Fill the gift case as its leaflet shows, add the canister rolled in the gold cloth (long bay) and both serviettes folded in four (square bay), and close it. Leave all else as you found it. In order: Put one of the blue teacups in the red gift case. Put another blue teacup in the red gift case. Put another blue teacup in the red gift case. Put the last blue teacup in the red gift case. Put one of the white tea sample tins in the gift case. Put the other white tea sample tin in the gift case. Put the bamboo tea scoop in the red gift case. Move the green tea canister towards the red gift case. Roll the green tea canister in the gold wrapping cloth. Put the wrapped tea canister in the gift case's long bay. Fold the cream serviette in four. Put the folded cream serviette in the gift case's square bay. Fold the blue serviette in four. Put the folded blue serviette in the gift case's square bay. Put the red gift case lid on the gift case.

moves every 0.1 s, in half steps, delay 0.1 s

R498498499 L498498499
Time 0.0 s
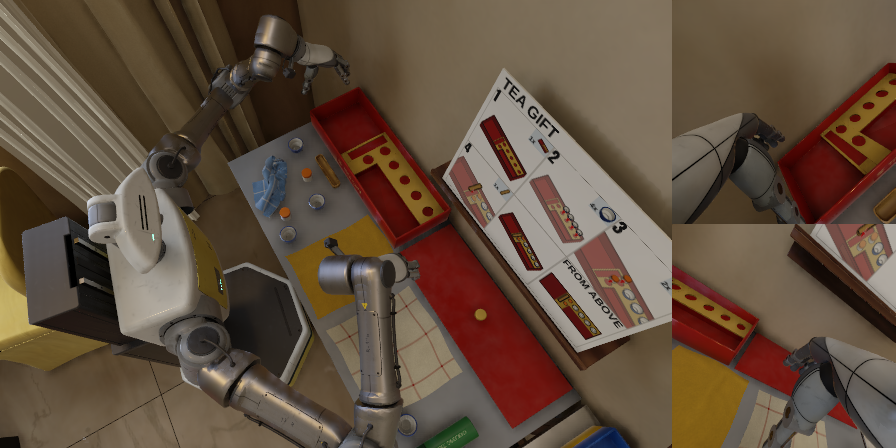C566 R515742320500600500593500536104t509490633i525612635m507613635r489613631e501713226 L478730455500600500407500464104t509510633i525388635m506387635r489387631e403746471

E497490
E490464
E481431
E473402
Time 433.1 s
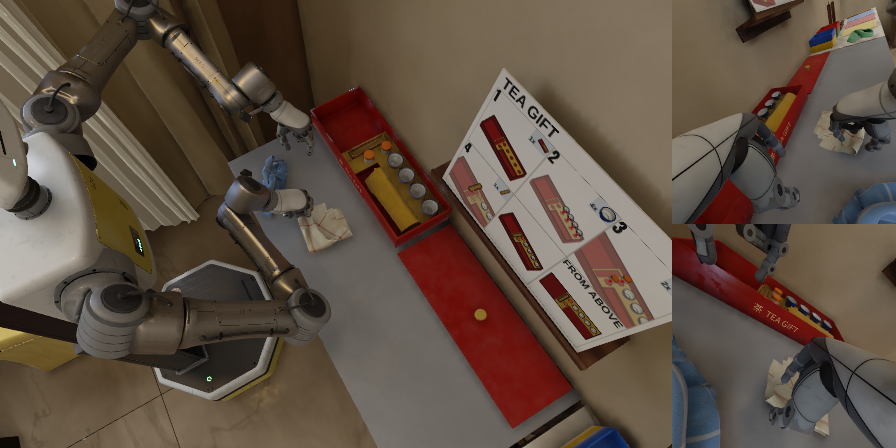C566 R455778381503600500597497525024t514523634i517578635m506547580r489543571e467735294 L457753419495598483404500527031t513482634i516417636m507453580r489456571e361682478

hold
hold
hold
R500504496
R501510494
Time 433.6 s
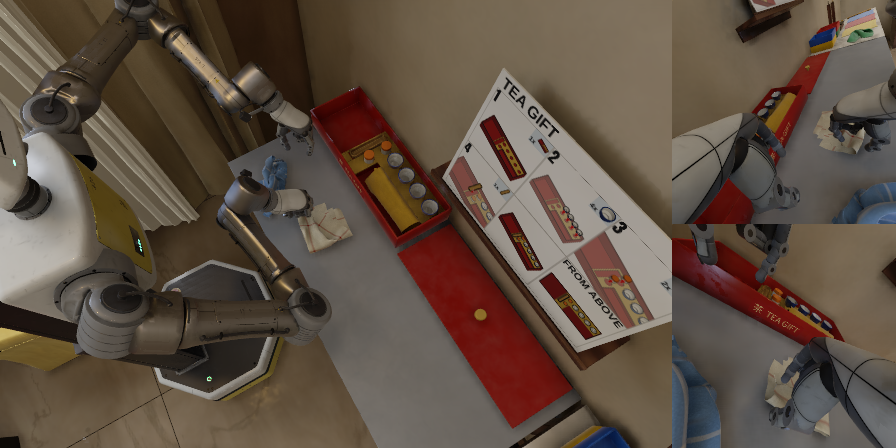C566 R455778381503600501597497525024t514523634i517578635m506547580r489543571e467734294 L457753418495598483404500527031t513482634i516417636m507453580r489456571e361682478

R502518492
R502522492
R502520492501500498500
R501514494
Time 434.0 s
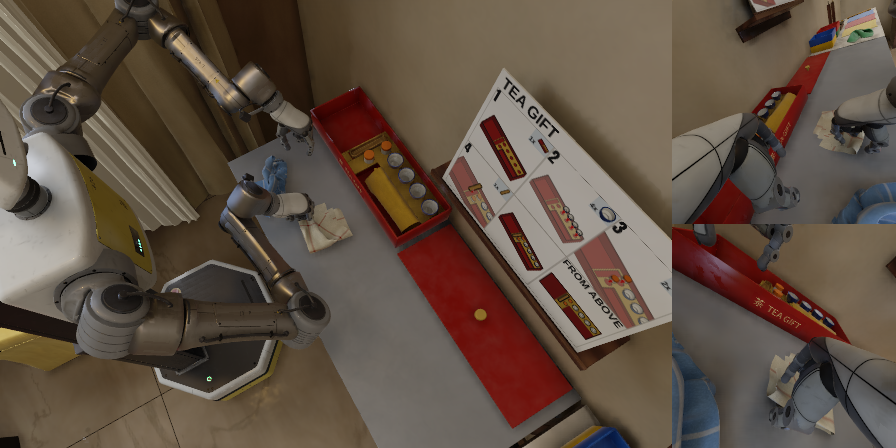C566 R456782379503600500597497525024t514523634i517578635m506547580r489543571e466736292 L457753418495598483404500527031t513482634i516417636m507453580r489456571e361682478

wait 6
R499500497
hold
hold
hold
hold
Rt501503500i500497500
Rt501506500i500494500
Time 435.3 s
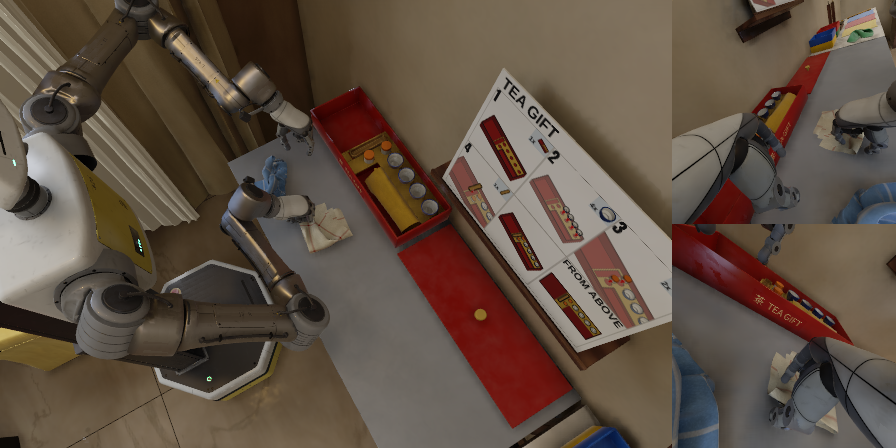C566 R456784379504600501597496525024t514523634i517578635m506547580r489543571e466736291 L457753418495598483404500527031t513482634i516417636m507453580r489456571e361682478

Rt502509500i500491500
Rt502510500i500489500
Rt500504499i500495499
Rt501510498i501489497m500500497r500501498
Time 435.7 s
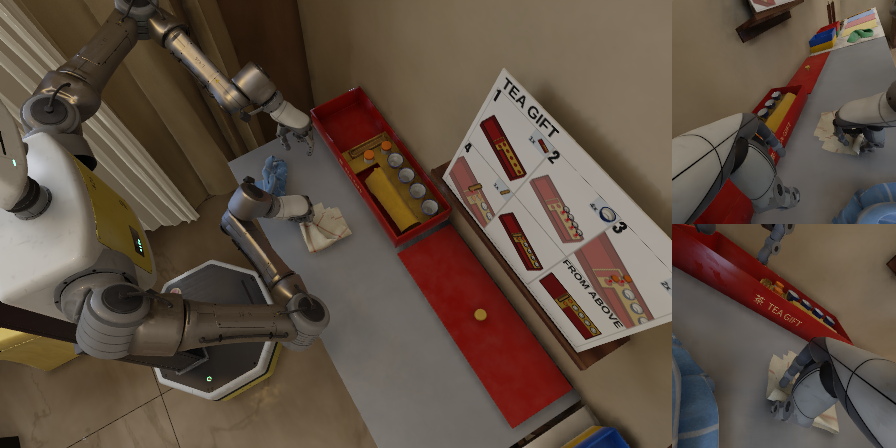C566 R456784379504600501597496525009t516533634i517569636m506547580r489543571e466736291 L457753418495598483404500527031t513482634i516417636m507453580r489456571e361682478

Rt501516495i502484494r500500497
Rt501515496m500500496r500500497
Rt500509497i501492497m500500497r500500497
Rt500508497i501493498m500500497r500500497
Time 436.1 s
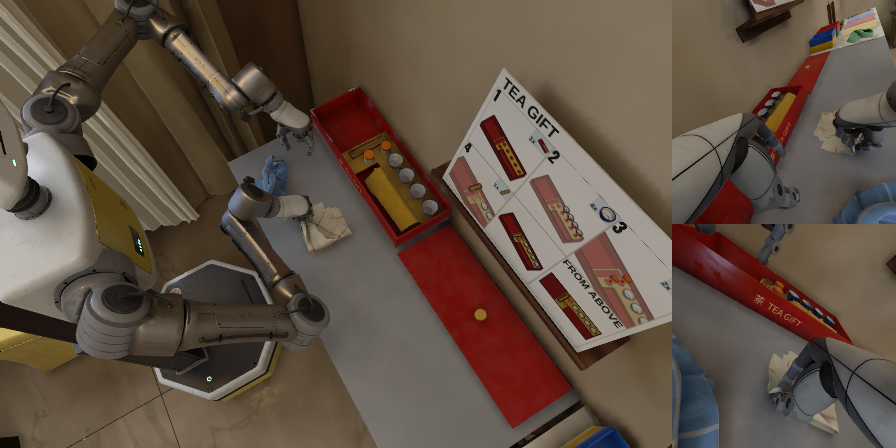C566 R456784379504600501597496525000t517542632i518558632m507547576r489543568e466736291 L457753418495598483404500527031t513482634i516417636m507453580r489456571e361682478

Rt500508497m500500497r500500497
Rt500508497i501492497m500500497r500501497
Rt500509497i501492497m500500497r500501497
R498500499t500507498i501494498m500500497r500501497
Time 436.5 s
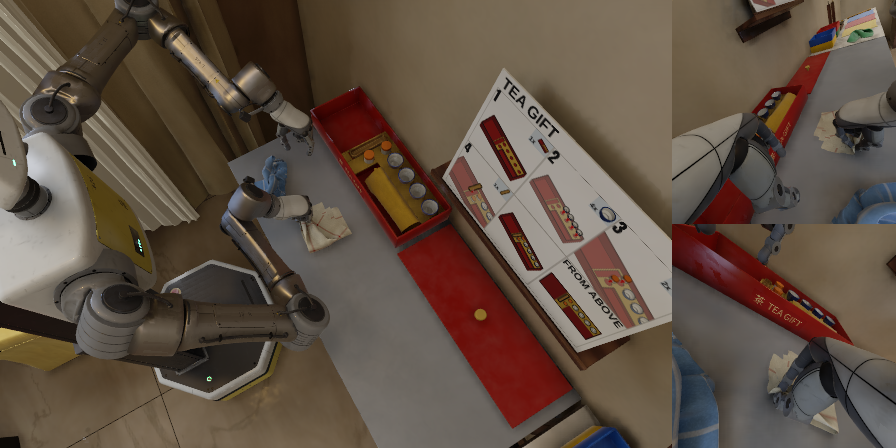C566 R456784379504600501597496525000t517542632i518558633m507547572r489544564e466736291 L457753418495598483404500527031t513482634i516417636m507453580r489456571e361682478

Rt500506499i501495499m500500497r500501497
Rt500505499i501496499m500500497
Rt500504499i501497499m500501498r500501499
Rt500502500i500499500r500501499
Rt499500500i499501500m500501500r500501500
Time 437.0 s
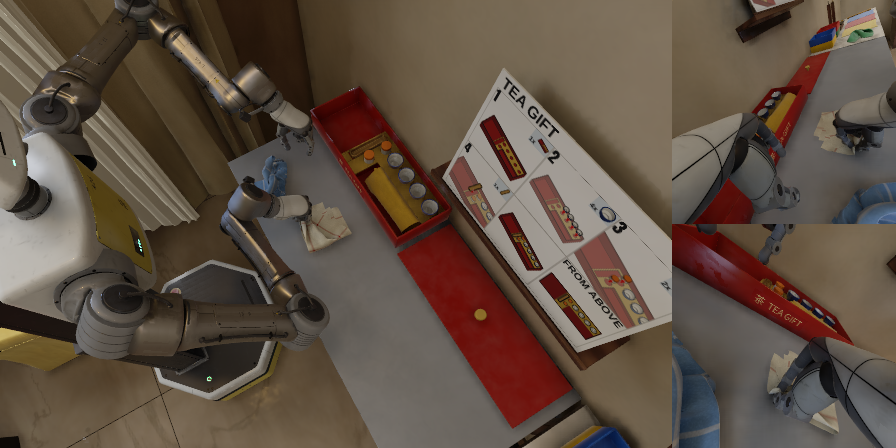C566 R456784379504600501597496525000t517542633i518559634m507548568r489546560e466736292 L457753418495598483404500527031t513482634i516417636m507453580r489456571e361682478

Rt499499501i499502501m500500502r500500502
Rt499498500m500499504r500499504
Rm500499505r500498504
Rt500505499i501495499r500499503
Rt501511497i502489497m500500501r500500501
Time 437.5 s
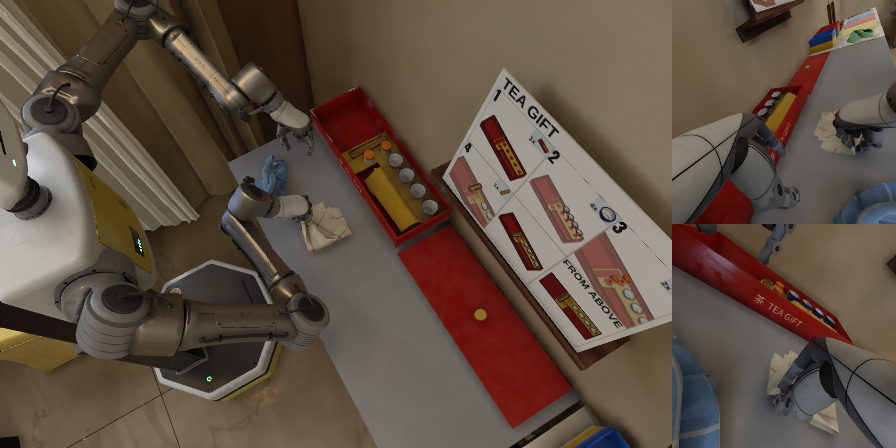C566 R456784379504600501597496525000t517540633i518560634m507547573r489545564e466736292 L457753418495598483404500527031t513482634i516417636m507453580r489456571e361682478

Rt501513495i502487495m500501497r500501498
Rt501513495i502487495m500500497
Rt501514495m500500497r500501497
Rt501514495m500501497r500501497
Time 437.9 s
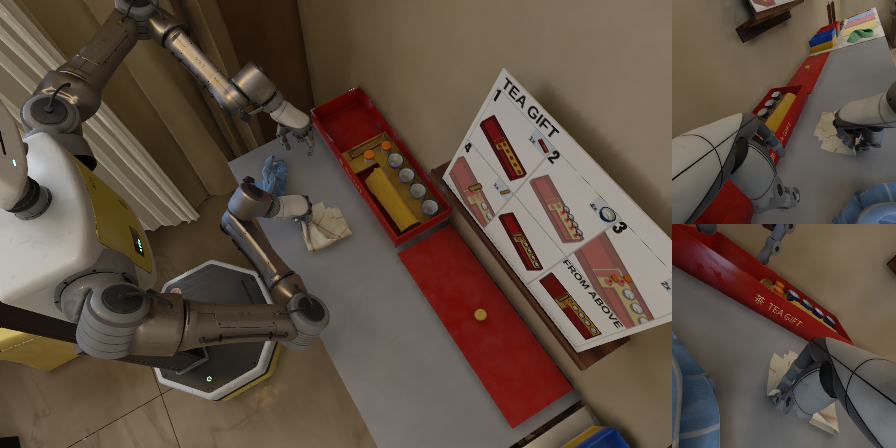C566 R456784379504600501597496525000t517542633i518558634m507548571r489545563e466736292 L457753418495598483404500527031t513482634i516417636m507453580r489456571e361682478

Rt501514495
Rt501514495
Rt501514495m500500499
Rt501514495
Rt501514495
Rt501514495
Rt501514495
Rt501514495
Rt501514495
R499494497t501514495
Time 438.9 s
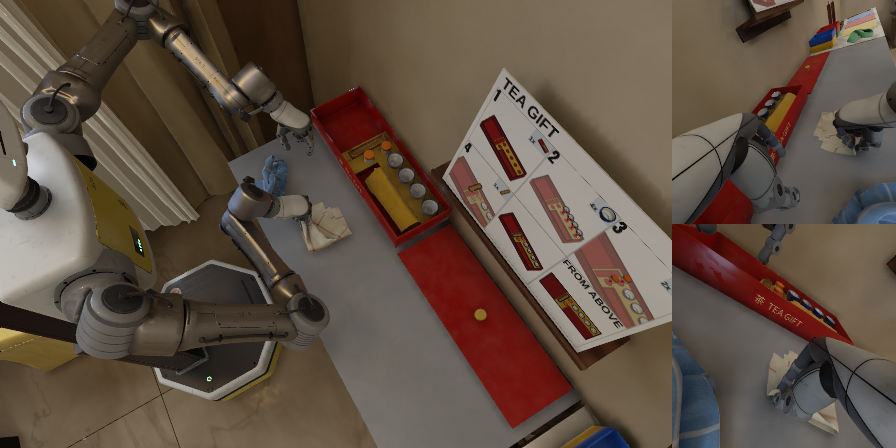C566 R456784379504600501597496525000t517542633i518558634m507549568r489546560e466736292 L457753418495598483404500527031t513482634i516417636m507453580r489456571e361682478

R500486496500498500500t501514495
R502478497t501514495
R502472497500496500500t501514495i502487495
R500468496502496501500t501514495
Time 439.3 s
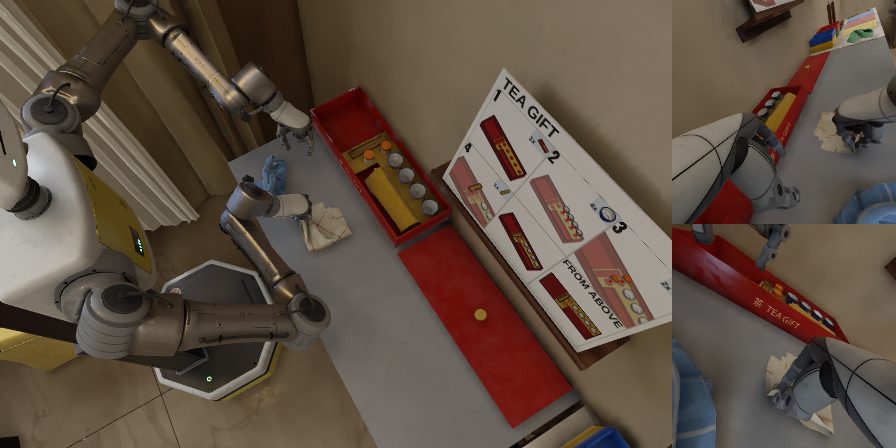C566 R456781379504600501596496526000t517542633i518558634m507549568r489546560e466736291 L457753418495598483404500527031t513482634i516417636m507453580r489456571e361682478

R500468496502496501500t501514495
R500468496500496500500t501514495
R500468496500494500500t501514495e515480502
R499468497t501514495e515478502
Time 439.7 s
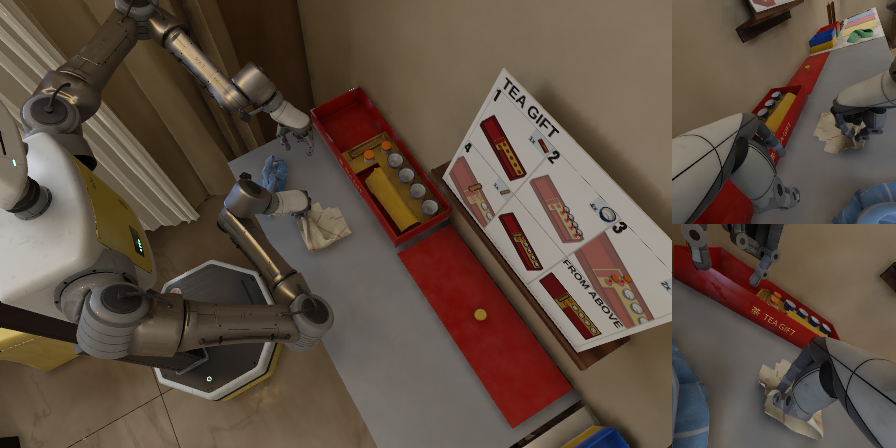C566 R457774378503600501596496529000t517542633i518558634m507549568r489546560e468733291 L457753418495598483404500527031t513482634i516417636m507453580r489456571e361682478

R502470497500496500500t501514495
R500474496499496502500t501514495
R500480496t501514495
R499488497500498500500t501514495
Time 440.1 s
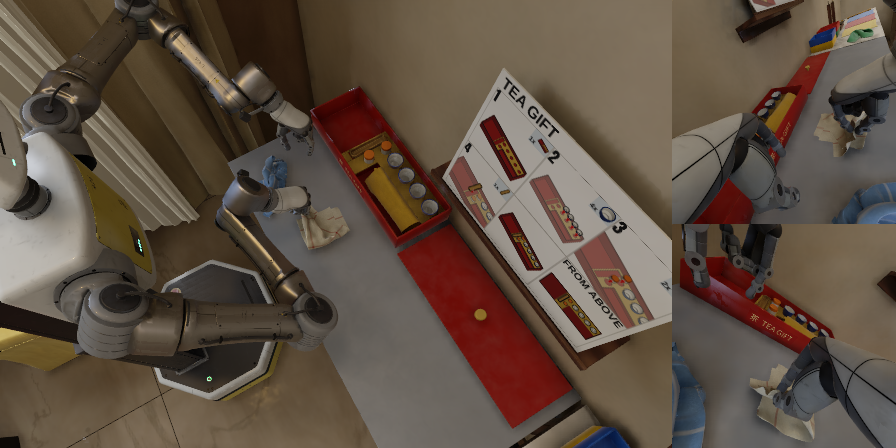C566 R457769378503600501595497532000t517542633i518558634m507549568r489546560e471730290 L457753418495598483404500527031t513482634i516417636m507453580r489456571e361682478

Rt501514495
Rt501514495
Rt501514495
R499498497t501514495
R505490496502498501500t501514495
R509480491503496502500t501514495
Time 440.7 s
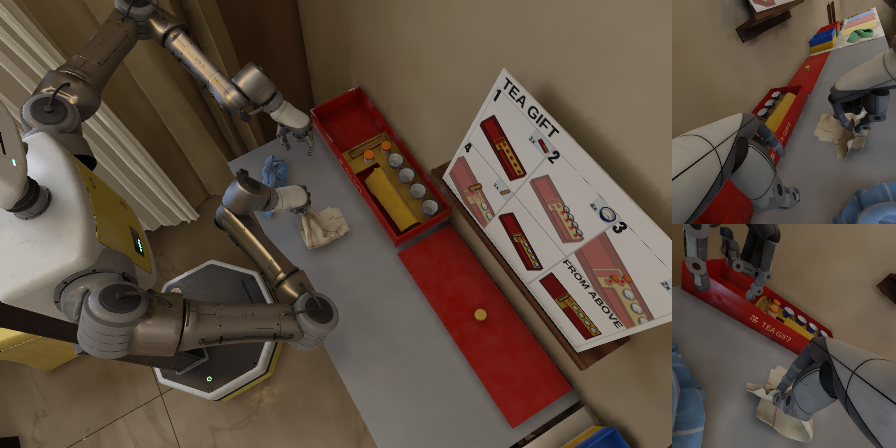C566 R457768378503600501594497533000t517542633i518558634m507549568r489546560e471729290 L457753418495598483404500527031t513482634i516417636m507453580r489456571e361682478

R516468488507492504500t501514495
R521458487510488506500t501514495
R527452485511486509500t501514495
R526452482511486509500t501514495e522460444
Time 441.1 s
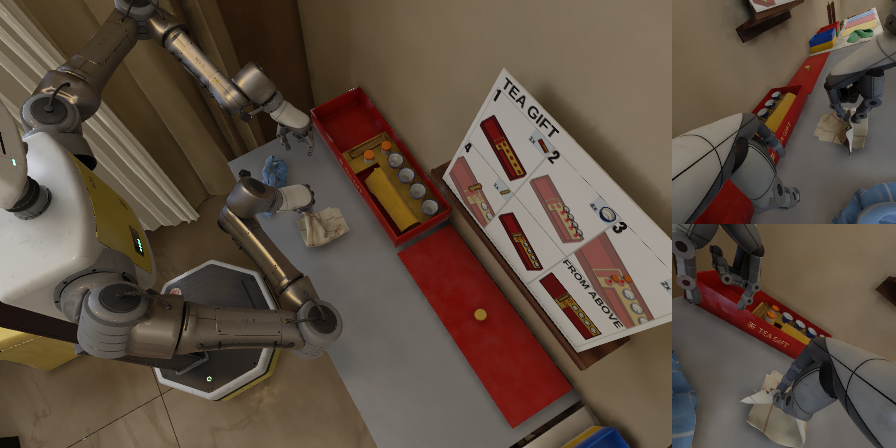C566 R460762376500600506592498538000t517542633i518558634m507549568r489546560e474725284 L457753418495598483404500527031t513482634i516417636m507453580r489456571e361682478

R526452482512486507500t501514495e521458443
R528452483512486507500t501514495
R528452483515486511500t501514495
R526452482516486512500t501514495
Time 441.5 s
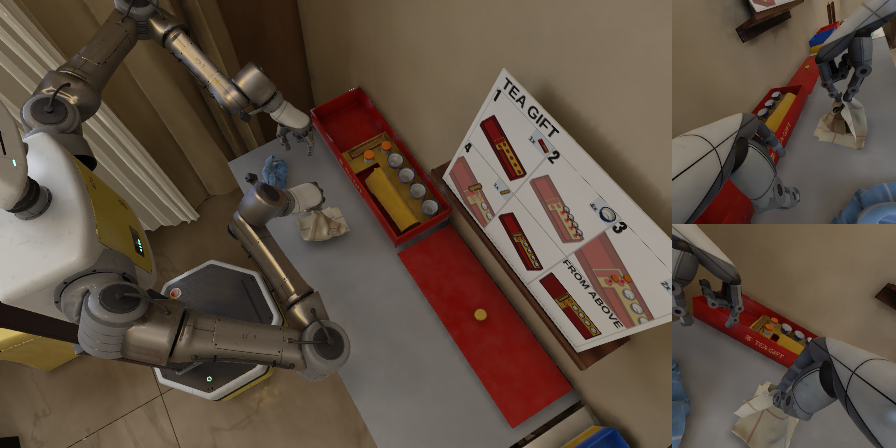C566 R466752374493599514588500548000t517542633i518558634m507549568r489546560e478717272 L457753418495598483404500527031t513482634i516417636m507453580r489456571e361682478

R527452481516488512500t501514495
R527454481516488512500t501514495
R529454482516488512500t501514495
R529454482516488512500t501514495
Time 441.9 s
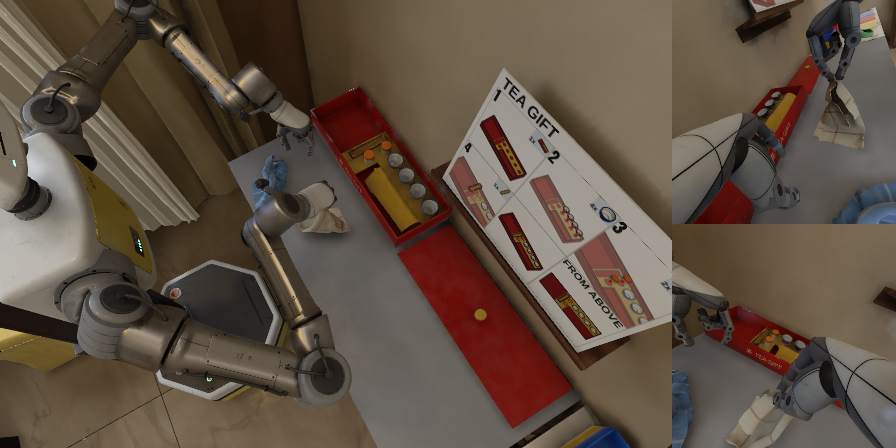C566 R472742370483596524583501556000t517542633i518558634m507549568r489546560e479710258 L457753418495598483404500527031t513482634i516417636m507453580r489456571e361682478

R523462483516490509500t501514495e496460450
R516472488510492506500t501514495e497470464
R508482493507494504500t501514495
Rt501514495
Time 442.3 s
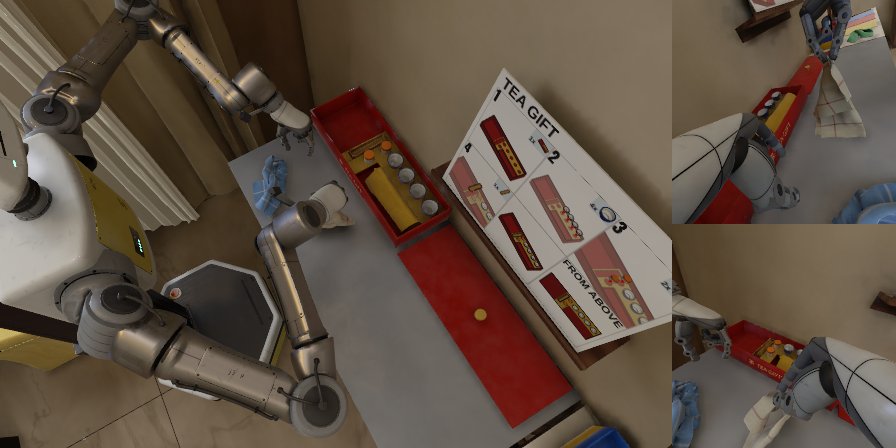C566 R476734368475591532578500563000t517542633i518558634m507549568r489546560e478702247 L457753418495598483404500527031t513482634i516417636m507453580r489456571e361682478

Rt501514495
Rt501514495
Rt501514495
Rt501514495
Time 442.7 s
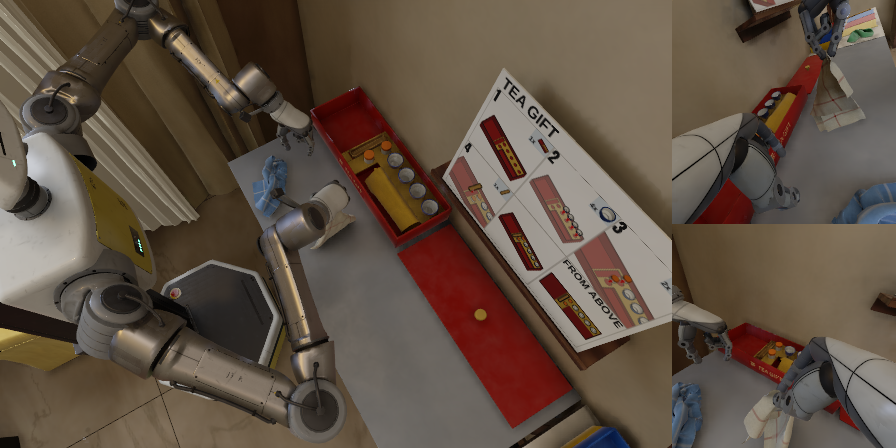C566 R477733367473591533577500564000t517542633i518558634m507549568r489546560e477701246 L457753418495598483404500527031t513482634i516417636m507453580r489456571e361682478

Rt501514495
Rt501514495
Rt501514495
Rt501514495
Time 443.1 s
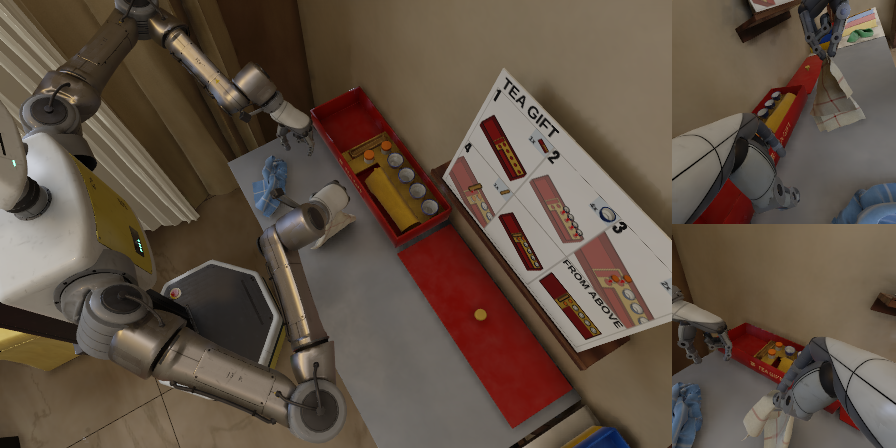C566 R477733367473591533577500563000t517542633i518558634m507549568r489546560e477701246 L457753418495598483404500527031t513482634i516417636m507453580r489456571e361682478

Rt501514495
Rt501514495
Rt501514495
Rt501514495
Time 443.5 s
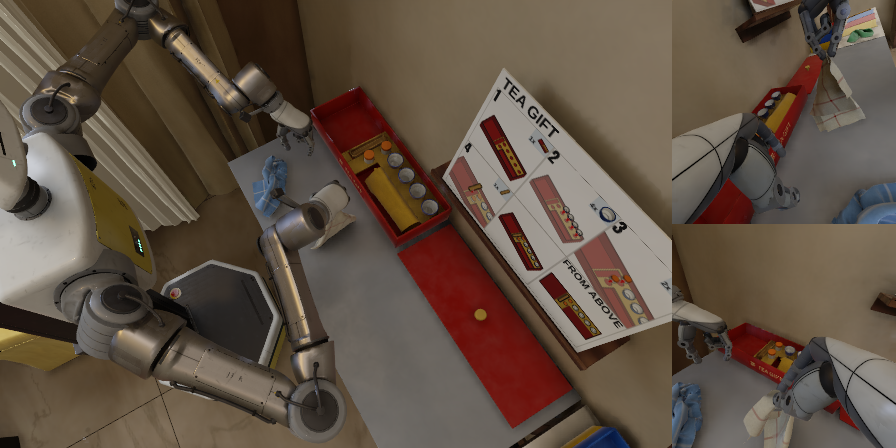C566 R477733367473591533577500563000t517542633i518558634m507549568r489546560e477701246 L457753418495598483404500527031t513482634i516417636m507453580r489456571e361682478

Rt501514495
Rt501514495
Rt501514495
Rt501514495
Rt501514495 L497496496497498501500t501495500i500504500
Rt501514495 L499492490494494503500t501494500i500505500
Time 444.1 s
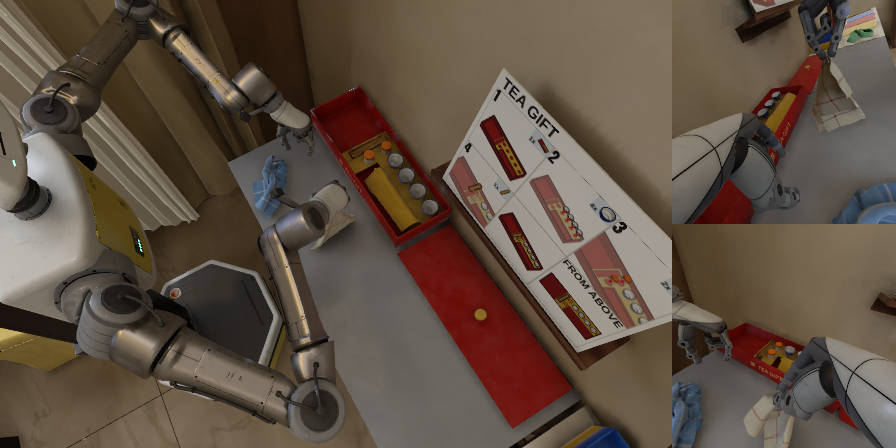C566 R477733367473591533577500563000t517542633i518558634m507549568r489546560e477701246 L457753418495598483404500527031t513482634i516417636m507453580r489456571e361682478

Rt501514495 L500490484487488507500t500498500i500502500
Rt501514495 L502486476481482510500t501494499i501507499m500500499r500500499
Rt501514495 L502484471477480512500t500499500i500502500m499500500r500501500
Rt501514495 L502482471477480512500t500497499i500504499m500500499r501500500
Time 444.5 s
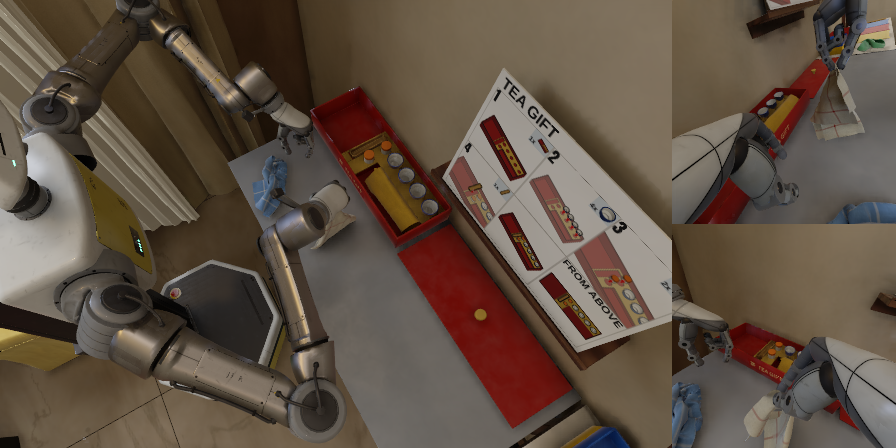C566 R477733367473591533577500563000t517542633i518558634m507549568r489546560e477701246 L457750414492595471401497517021t514475634i517423635m507453580r489456571e361682478

Rt501515495 L501482473478480511500t500501500i500499500m500500501r500500501
R498498499t501515495 L500484472477478512500
Rt501515495i502486495 L501488470475478511500
Rt501515494 L502490469475480511500
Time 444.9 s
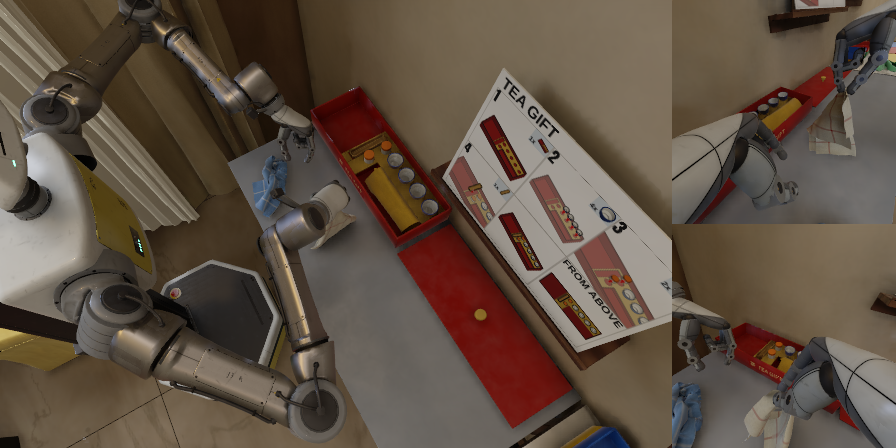C566 R477733367473591533577500563000t517543634i518558635m507549568r489546560e477701246 L458747407489588454401489502021t514475634i517423635m507453580r489457572e362684477

Rt501515494 L502492469476480510500i499500500
Rt502516494i503485494 L502494469475478507500
Rt502516494 L502498467476478505500
Rt502516494 L503500465475478504500
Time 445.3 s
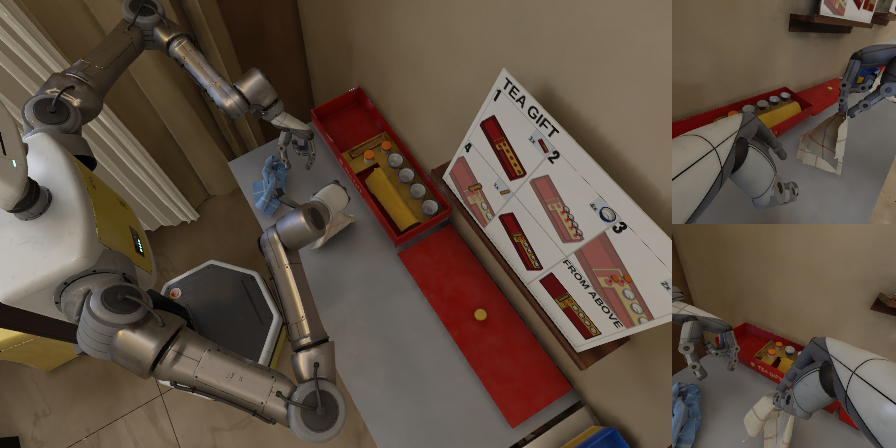C566 R477733367473591533577500563000t517542634i518558635m507549568r489546560e477701246 L459745400492577437402481489021t514476634i516423635m507453580r489457572e362689477

Rt501516494 L504504464473478503500
Rt502516494 L505506462474478501500
Rt502516494 L504508461476480502500
Rt502516494 L504508461476478502500
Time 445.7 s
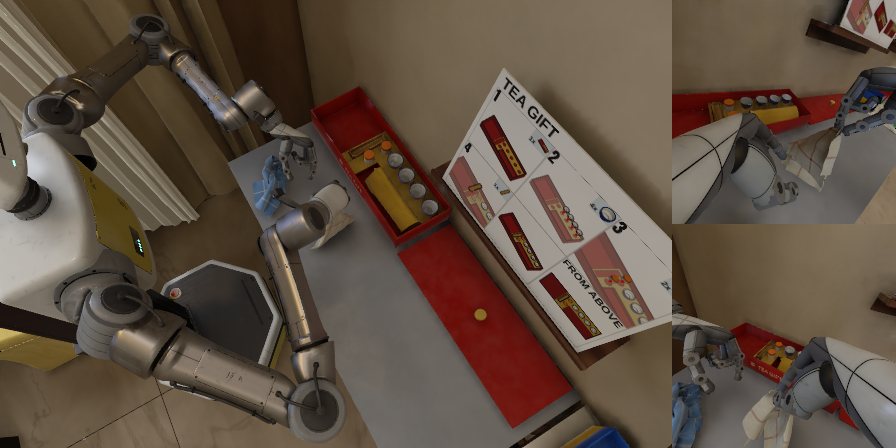C566 R477733367473591533577500563000t517543634i519558635m507549568r489546560e477701246 L461746392501564423406475478021t514476634i516422635m507453580r489457572e361701474

Rt502516494 L504508461474478501500
Rt502516494 L504508461474478501500
Rt502516494 L503508465476480502500
Rt502516494 L502506471481484501500e494552474
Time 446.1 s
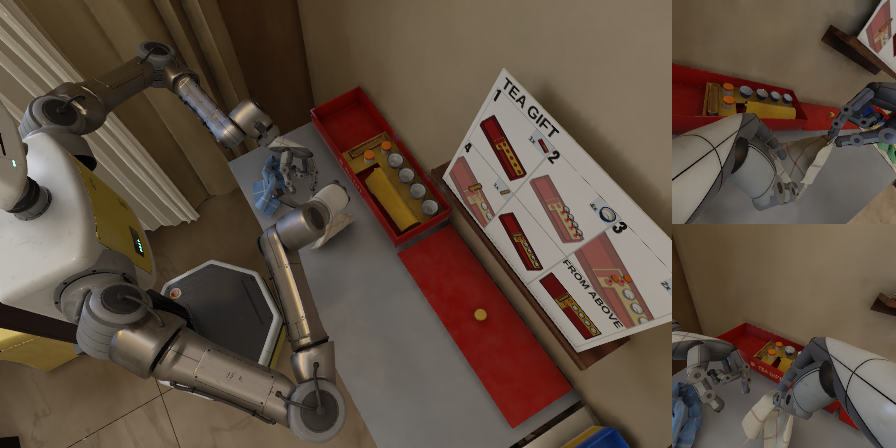C566 R477733367473591533577500563000t517543634i519558635m507549568r489546560e477701246 L462747383513549414411468468021t514476634i516422635m507453580r489457572e358717469

Rt502516494 L501504482488490500500e498532483
Rt502516494 Le499516490
Rt502516494
Rt502516494
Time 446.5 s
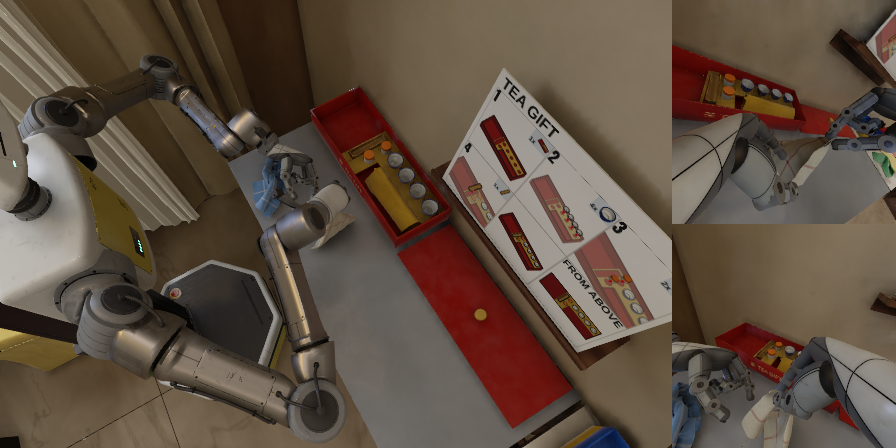C566 R477733367473591533577500563000t517543634i519558635m507549568r489546560e478701246 L463748380518543411413465465021t514476634i516422635m507453580r489457572e357725464

Rt502516494
Rt502516494
Rt502516494 L498500495
Rt502516494 L500502488
Rt502516494 L501506482
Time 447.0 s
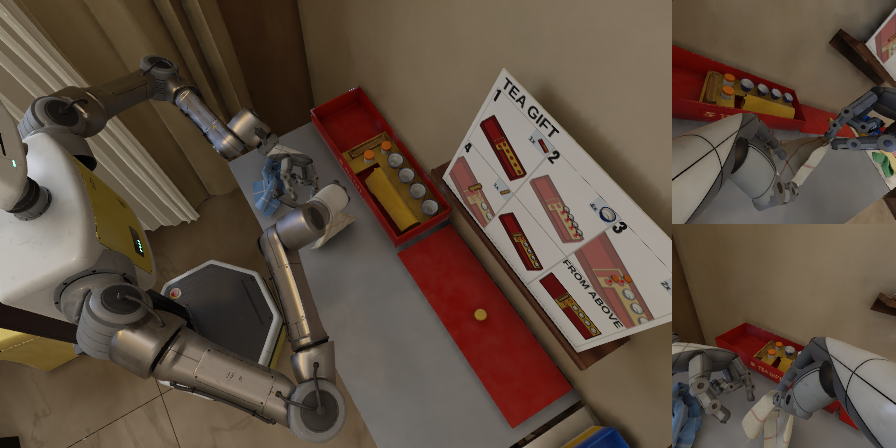C566 R477733367473591533577500563000t517543634i519558635m507549568r489546560e477701246 L463748379518543411413465465021t514476634i516422635m507453580r489457572e357726464

Rt502516494 L501508478
Rt502516494 L503508474
Rt502516494 L503508474
Rt502516494 L500508479
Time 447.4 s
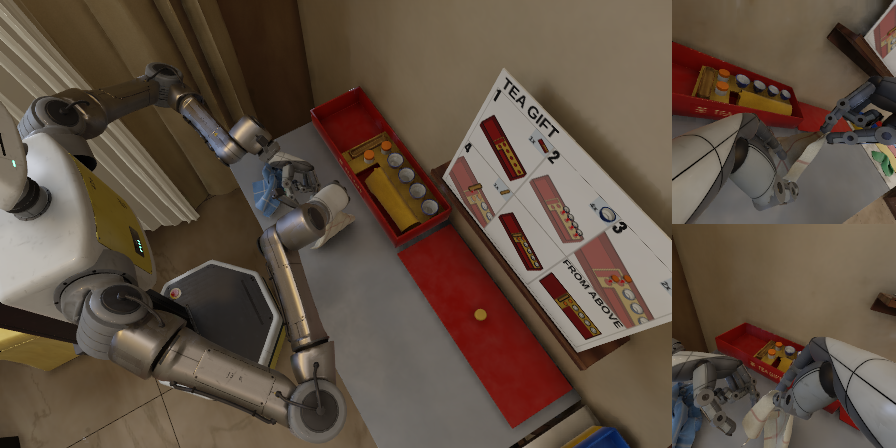C566 R477733367473591533577500563000t517543634i519558635m507549568r489546560e477701246 L464750375518543411413465465021t514476634i516422635m507453580r489457572e359729461

Rt502516494 L499506486
Rt502516494 L499502490
Rt502516494
Rt502516494
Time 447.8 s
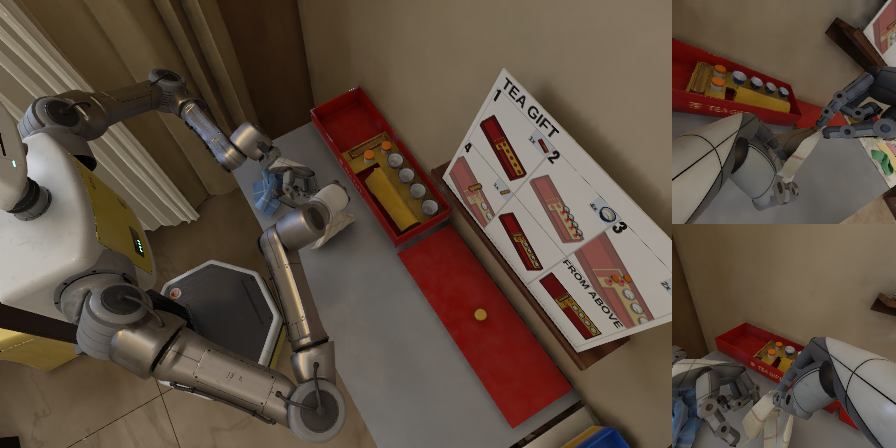C566 R477733367473591533577500563000t517543634i519558635m507549568r489546560e477701246 L464751372518543411413465465021t514476634i516422635m507453580r489457572e360732458

Rt502516494
Rt502516494
Rt502516494
Rt502516494 L497498501
Rt502516494
Rt502516494 L497498501
Rt502516494
Rt502516494
Rt502516494
Rt502516494 Lt500498500i500502500
Rt502516494 Lt500497500i500504500
Rt502516494 Li500504500
Rt502516494 Lt500497500i500504500
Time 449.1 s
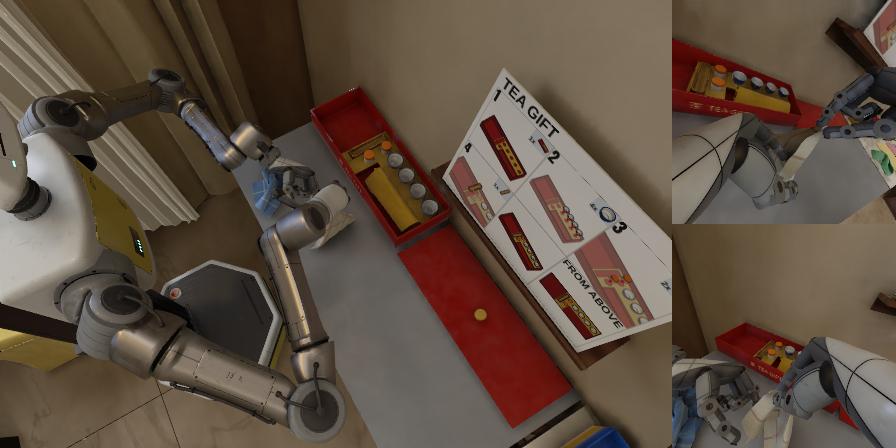C566 R477733367473591533577500563000t517543634i519558635m507549568r489546560e477701246 L464751372518543411413465465018t515474634i516425635m507453580r489457572e360732458

Rt502516494 Li500504500
Rt502516494 Lt500497500i500504500
Rt502516494 Li500505500
Rt502516494 Lt500497500i500505500
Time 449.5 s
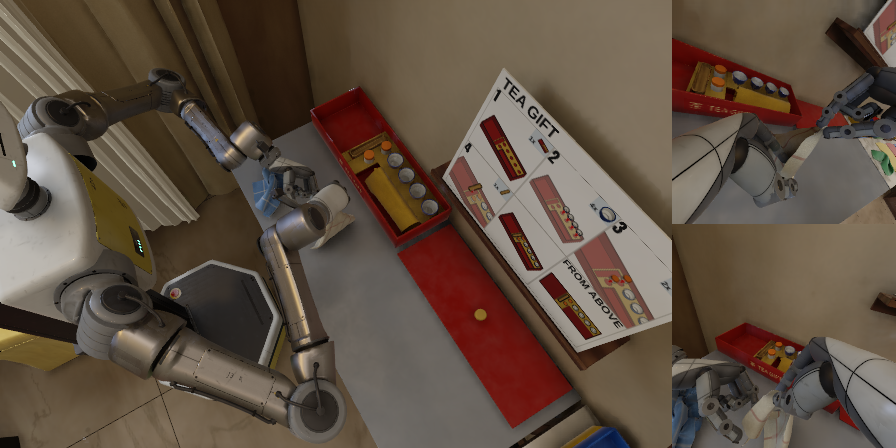C566 R477733367473591533577500563000t517543634i519558635m507549568r489546560e478701246 L464751372518543411413465465013t515471634i517429635m507453580r489457572e360732458

Rt502516494 Lt500497500i500505500
Rt502516494 Li500505500
Rt502516494 Lt500497500i500505500
Rt502516494 Lt501497501i501505500
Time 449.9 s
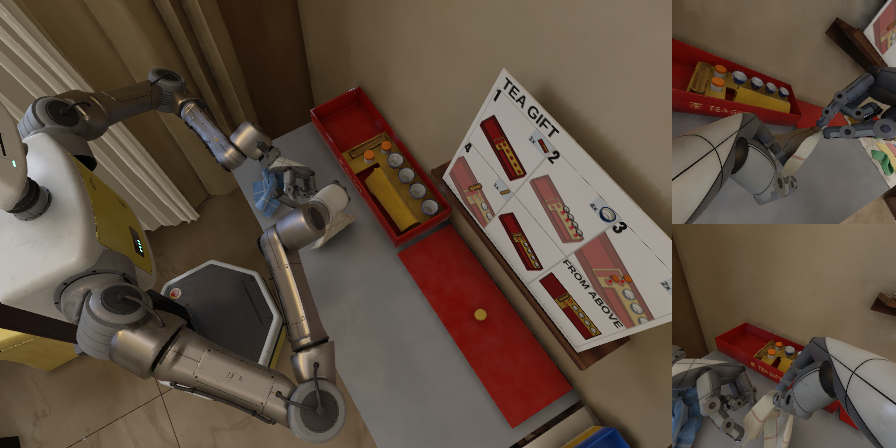C566 R477733367473591533577500563000t517543634i519558635m507549568r489546560e478701246 L464751372518543411413465465007t516468634i517435636m507453581r489457572e360732458

Rt502516494 Li501505500
Rt502516494 Lt501496500i501505500
Rt502516494 Lt501494500i500505500
Rt502516494 Li500504500
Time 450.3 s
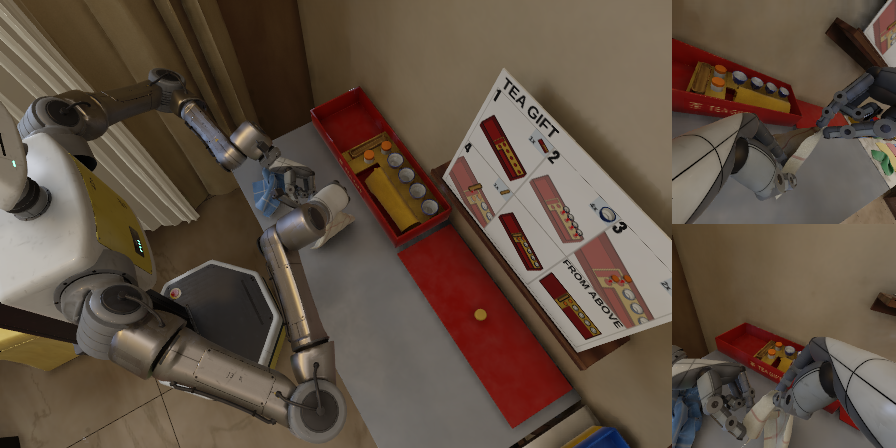C566 R477733367473591533577500563000t517543634i519558635m507549568r489546560e478701246 L464751372518543411413465465000t516464634i518441636m507453581r489457572e360732458

Rt502516494 Lt501495500
Rt502516494 Lt501495500
Rt502516494 Lt501495500i501505499
Rt502516494 Lt501494499
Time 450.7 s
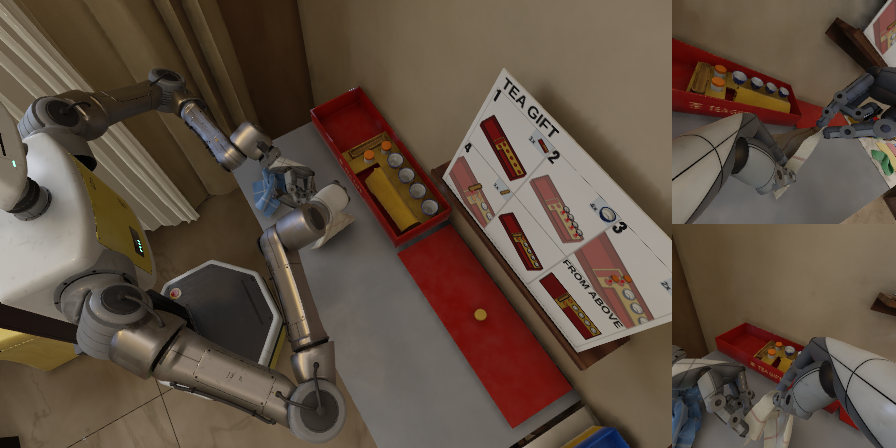C566 R477733367473591533577500563000t517543634i519558635m507549568r489546560e478701246 L464751372518543411413465465000t517459635i518443636m507453581r489457572e360732458

Rt502516494 Lt501493499
Rt502516494 Lt501491497i501509497m500500499r500500499
Rt502516494 Lt502484494i503517494m500500497r500500497
Rt502516494 Lt502477491i504524490m500500496
Rt502516494 Lt503477491r500500497
Rt502515494 Lt503477491m500500497r500500497
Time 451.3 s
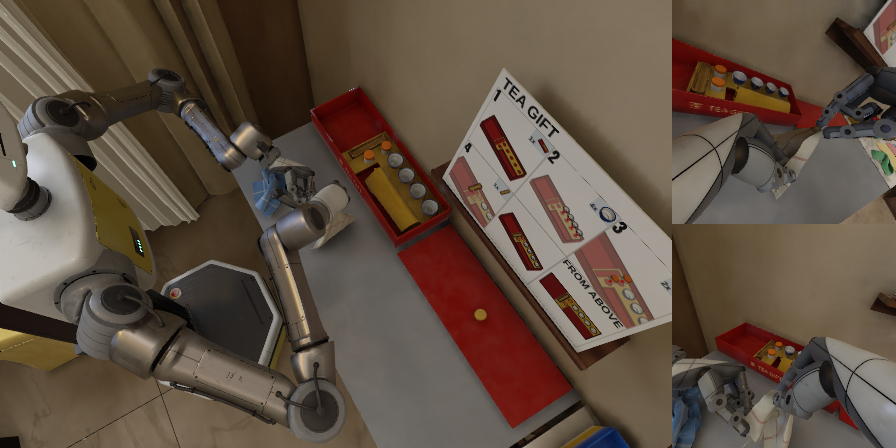C566 R477733367473591533577500563000t517543634i519558635m507549568r489546560e478701246 L464751372518543411413465465000t517458635i519443636m507453578r489456569e360732458

Rt502515494 Lt503477491m500500497r500500497
Rt502516494 Lt503477491m500500497r500500497
Rt501516495 Lt503477491m500500497r500499497
Rt501515495 Lt503477491m500500497r500499497
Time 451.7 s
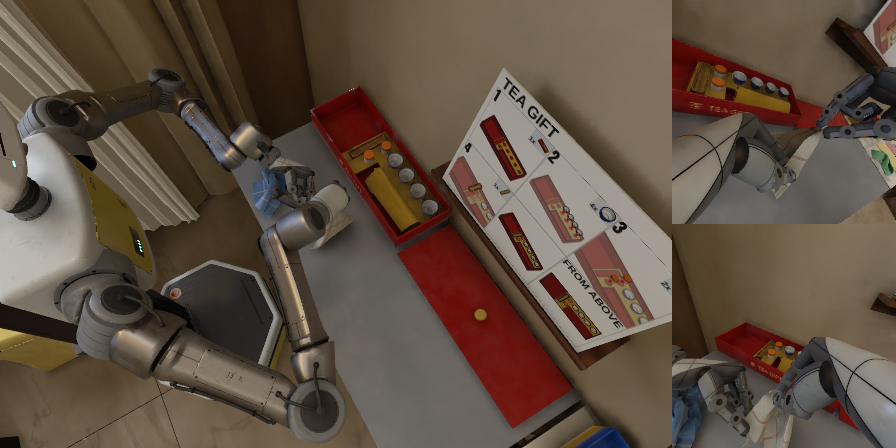C566 R477733367473591533577500563000t517543634i519558635m507549568r489546560e478701246 L464751372518543411413465465000t517458635i519443636m507453574r489456566e360732458

Rt502516494 Lt503477491m500500497r500499497
Rt502516494i502484493 Lt503477491m500500497r500499497
Rt502516494 Lt503477491m500499497
Rt502516494 Lt503477491r500499499
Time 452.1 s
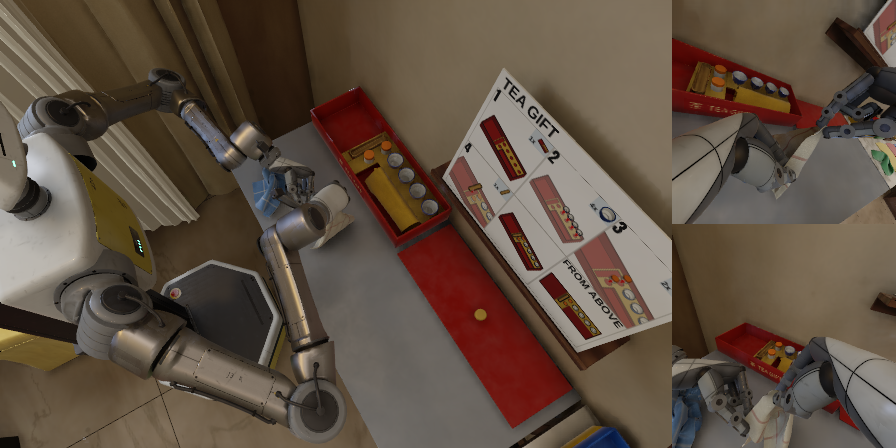C566 R477733367473591533577500563000t517543634i519558635m507549568r489546560e478701246 L464751372518543411413465465000t517458635i519443636m507453570r489455562e360732458

Rt502516494 Lt503477491m500499498r500499499
Rt502516494 Lt503477491
Rt502516494 Lt503477491
Rt502516494 Lt503477491
Rt502516494 Lt503477491
Rt502516494 Lt503477491
Rt502516494 Lt503477491
Rt502516494 Lt503477491
Rt502516494 Lt503477491
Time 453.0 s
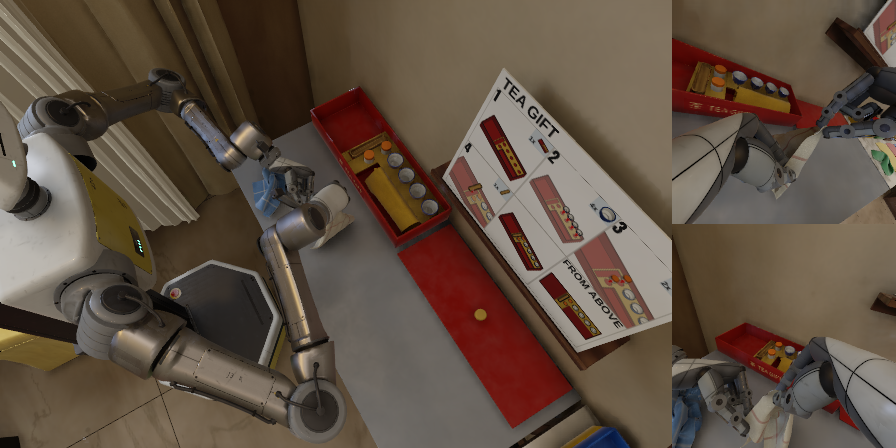C566 R477733367473591533577500563000t517543634i519558635m507549568r489546560e478701246 L464751372518543411413465465000t517458635i519443636m507452567r489454560e360732458

Rt502516494 Lt503477491
Rt502516494 Lt503477491
Rt502516494 Lt503477491
Rt502516494 Lt503477491
Rt502516494 Lt503477491
Rt502516494 Lt503477491
Rt502516494 Lt503477491
Rt502516494 Lt503477491
Rt502516494 Lt503477491
Rt502516494 Lt503477491
Rt502516494 Lt503477491
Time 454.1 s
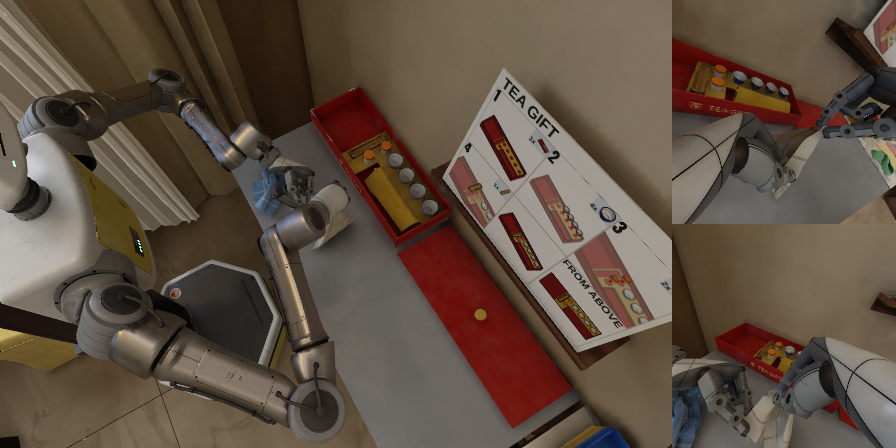C566 R477733367473591533577500563000t517543634i519558635m507549568r489546560e478701246 L464751372518543411413465465000t517458635i519443636m507452567r489454560e360732458

Rt502516494 L499496502503502499500t502477491
R497498496t502516494 L497486505510504499500t502477491
R497498494502500501500t502516494 L495474509517506498500t502477491
R493498492503500504500t502516494 L494460510523512499500t502477491
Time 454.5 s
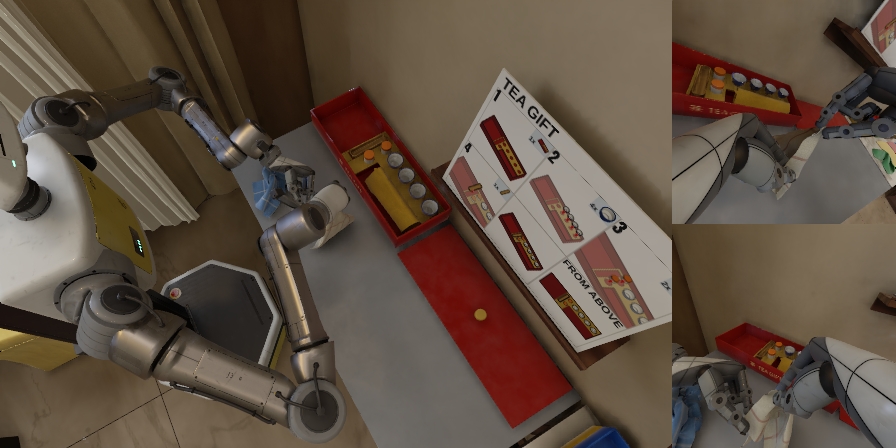C566 R477733367473591533577500563000t517543634i519558635m507549568r489546560e477701246 L464750373517545412412467466000t517458635i519443636m507452567r489454560e361730460

R494498490504500505500t502516494 L493452512529514498500t502477491
R494498490505500503500t502516494 L494450515531516497500t502477491e538414535
R494498490505500503500t502516494 L494450515531516499500t502477491e538410530
R494498490504500505500t502516494 L492448514531516499500t502477491e537412523
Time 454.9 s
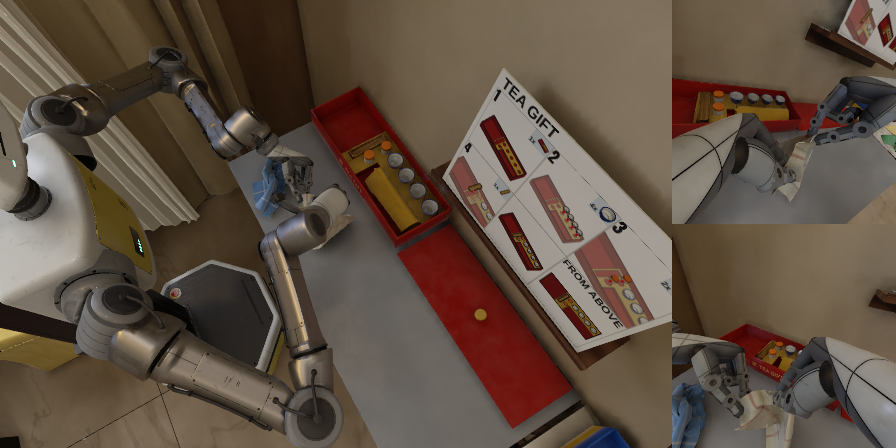C566 R476733365471589536577500563000t517543634i519558635m507549568r489546560e476702242 L463742376511562422409475468000t517458635i519443636m507452567r489454560e368716466

R494498490504500505500t502516494 L493452512529514498500t502477491e531420518
R496498491t502516494 L495462509522512498500t502477491
R497498494502500501500t502516494 L497474505514508499500t502477491
Rt502516494 L495488504t502477491
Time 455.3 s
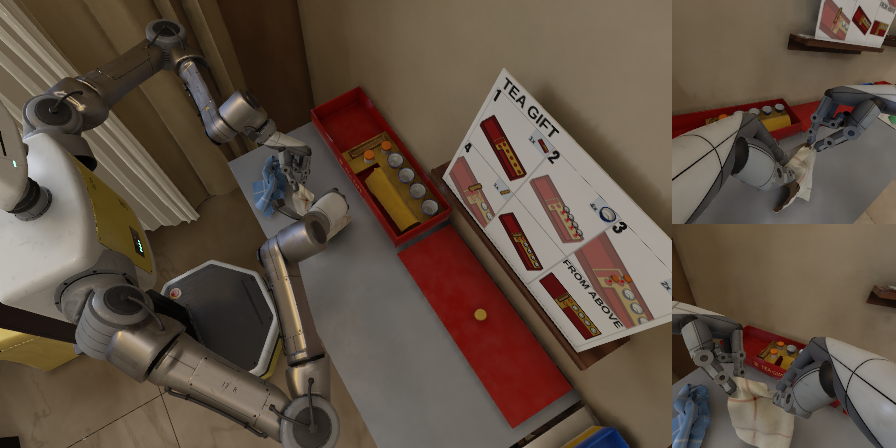C566 R475732363469587538577500563000t517543634i519558635m507549568r489546560e474701239 L462733379505576435405482473000t517458635i519443636m507452567r489454560e374700470

Rt502516494 L496496503502502501500t502477491
Rt502516494 Lt502477491
Rt502516494 Lt502477491
Rt502516494 Lt502477491
